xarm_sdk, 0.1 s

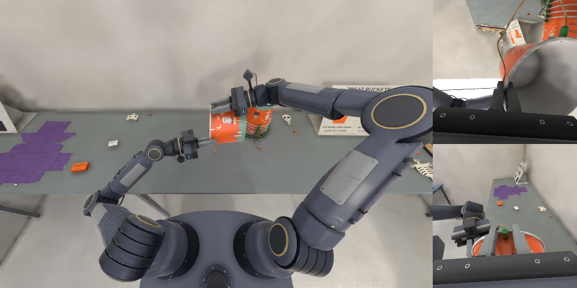R 496 7 381, 0 95 -32, 100 0 0, 26. L 416 11 284, 24 -97 -4, 97 24 1, 4. Base. Head 0 54. Camera 46 0 776, 58 0 -81, 0 -100 0
right.set_servo_cartesian([496.4, 7.4, 380.7, -179.3, -71.2, 89.1])
right.set_gripper_position(202)
left.set_servo_cartesian([415.5, 11.0, 283.8, 165.0, 87.9, 89.0])
left.set_gripper_position(30)
base.move(0.0, 0.0, 0.0)
head.move(-0.1, 54.4)

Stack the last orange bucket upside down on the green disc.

right.set_servo_cartesian([496.3, 7.7, 380.8, -179.3, -71.2, 89.1])
right.set_gripper_position(1)
left.set_servo_cartesian([415.6, 11.0, 283.9, 163.4, 88.0, 87.4])
left.set_gripper_position(1)
base.move(0.0, -0.1, 0.0)
head.move(0.0, 54.4)
